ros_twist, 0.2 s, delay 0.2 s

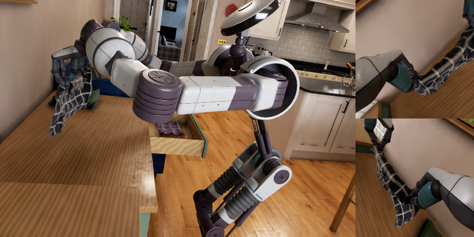R 807 -329 1127, 12 7 -99, 87 48 14, 0, tips 21 48 153, 30 64 155, 3 60 154. L 833 -25 1127, 11 -4 -99, -94 32 -12, 0, tips 21 -45 152, 30 -60 154, 8 -54 151. Base. Camera 584 1085 1436, -20 -91 -35, -98 16 15

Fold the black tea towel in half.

right_twist: {linear: {x: -0.001, y: 0.089, z: 0.053}, angular: {x: 0.00, y: -0.07, z: -0.03}}
right_gripper: {position: 0.000}
right_thumb: {thumb_x: 0.000, thumb_y: 0.000, thumb_z: 0.000}
right_index: {index_x: 0.000, index_y: 0.000, index_z: 0.000}
right_middle: {middle_x: 0.000, middle_y: 0.000, middle_z: 0.000}
left_twist: {linear: {x: -0.028, y: 0.133, z: 0.050}, angular: {x: 0.02, y: -0.07, z: 0.05}}
left_gripper: {position: 0.000}
left_thumb: {thumb_x: 0.000, thumb_y: 0.000, thumb_z: 0.000}
left_index: {index_x: 0.000, index_y: 0.000, index_z: 0.000}
left_middle: {middle_x: 0.000, middle_y: 0.000, middle_z: 0.000}
cmd_vel: {linear: {x: 0.000, y: 0.000}, angular: {z: 0.00}}
